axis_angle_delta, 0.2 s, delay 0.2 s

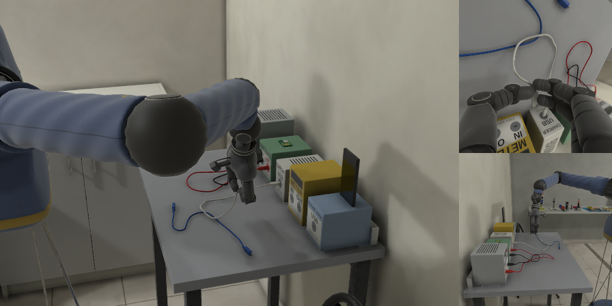R 653 -223 81, 14 46 -87, 0 88 47, 0, tips 0 -14 158, 15 4 160, -15 13 161. Camera 181 -1455 778, 31 86 -41, 94 -34 0

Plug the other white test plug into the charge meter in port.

position: 7.7 -2.9 -2.8; rotation: 0.73 0.68 0.00 7.1; thumb: 0.0 1.0 -0.5; index: 0.0 -0.7 -0.5; middle: 0.0 -0.9 -0.5
